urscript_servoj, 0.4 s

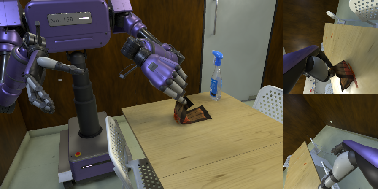R joints 35 15 -35 132 4 -95 125, 757 -69 977, 55 73 -39, 64 -68 -37, 168, tips 26 -19 216, 37 182 218, 7 183 219, -22 184 213, -49 181 180. L joints 54 32 -49 108 -1 -104 18, 850 424 860, 11 68 -73, -99 8 -7, 0, tips 27 -68 216, 28 -96 218, 12 -79 109, -17 -76 98, -39 -73 88. Torso joints 366. Camera 1632 -2 1272, -88 26 -40, 31 95 -6
servoj([0.6183, 0.2568, -0.6041, 2.3027, 0.0662, -1.6592, 2.1752]) # right
rq_move(0) # right
set_thumb([0.026, -0.019, 0.216]) # right
set_index([0.037, 0.182, 0.218]) # right
set_middle([0.007, 0.183, 0.219]) # right
set_ring([-0.022, 0.184, 0.213]) # right
set_little([-0.049, 0.181, 0.180]) # right
servoj([0.9461, 0.5608, -0.8574, 1.8773, -0.0158, -1.8075, 0.3134]) # left
rq_move(255) # left
set_thumb([0.027, -0.068, 0.216]) # left
set_index([0.028, -0.096, 0.218]) # left
set_middle([0.012, -0.079, 0.109]) # left
set_ring([-0.017, -0.076, 0.098]) # left
set_little([-0.039, -0.073, 0.088]) # left
set_torso([0.366])

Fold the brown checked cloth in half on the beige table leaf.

servoj([0.6155, 0.2582, -0.6035, 2.3024, 0.0671, -1.6542, 2.1753]) # right
set_thumb([0.026, -0.018, 0.216]) # right
servoj([0.9363, 0.4610, -0.9385, 1.8029, -0.0698, -1.8119, 0.3398]) # left
set_thumb([0.027, -0.077, 0.213]) # left
set_index([0.030, -0.087, 0.215]) # left
set_middle([0.012, -0.079, 0.110]) # left
set_ring([-0.018, -0.076, 0.098]) # left
set_little([-0.038, -0.073, 0.088]) # left
